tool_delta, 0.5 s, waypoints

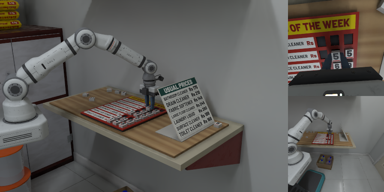R 25 587 1604, 1 100 0, 72 0 -70, 27. Base. Camera 1501, 0 31 95, 100 1 0

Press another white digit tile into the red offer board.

R500500510500500500491 B500500500
